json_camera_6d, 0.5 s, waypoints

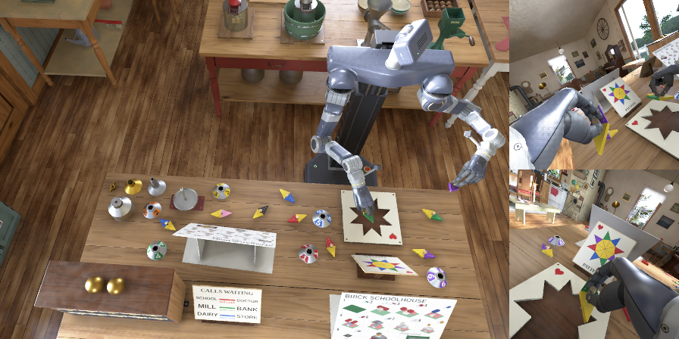R 522 185 1644, 30 64 70, 14 70 -70, 6, tips 15 36 124, 24 56 125, 7 59 125, -10 43 56, -22 41 51. L 871 53 1546, -46 71 53, 35 -40 84, 6, tips 16 -34 124, 24 -53 125, 6 -58 125, -10 -43 56, -22 -42 51. Base. Camera 1664, -1 -49 -87
{"right": {"position": [0.522, 0.185, 1.644], "rotation": [0.943, -0.308, -0.126, 0.136, 0.700, -0.701], "gripper": 0.006, "thumb": [0.015, 0.036, 0.124], "index": [0.024, 0.056, 0.125], "middle": [0.007, 0.059, 0.125], "ring": [-0.010, 0.043, 0.056], "little": [-0.022, 0.041, 0.051]}, "left": {"position": [0.871, 0.053, 1.546], "rotation": [-0.814, -0.577, 0.067, 0.354, -0.401, 0.845], "gripper": 0.006, "thumb": [0.016, -0.034, 0.124], "index": [0.024, -0.053, 0.125], "middle": [0.006, -0.058, 0.125], "ring": [-0.010, -0.043, 0.056], "little": [-0.022, -0.042, 0.051]}, "base": [0.000, 0.000, 0.000]}

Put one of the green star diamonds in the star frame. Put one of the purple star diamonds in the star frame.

{"right": {"position": [0.580, 0.238, 1.687], "rotation": [0.943, -0.307, -0.130, 0.153, 0.746, -0.648], "gripper": 0.000, "thumb": [0.016, 0.047, 0.121], "index": [0.023, 0.051, 0.124], "middle": [0.006, 0.052, 0.122], "ring": [-0.010, 0.043, 0.055], "little": [-0.021, 0.041, 0.052]}, "left": {"position": [0.871, 0.053, 1.546], "rotation": [-0.814, -0.577, 0.067, 0.355, -0.401, 0.845], "gripper": 0.000, "thumb": [0.016, -0.042, 0.122], "index": [0.023, -0.050, 0.124], "middle": [0.006, -0.052, 0.123], "ring": [-0.010, -0.042, 0.056], "little": [-0.021, -0.042, 0.051]}, "base": [0.000, 0.000, 0.000]}
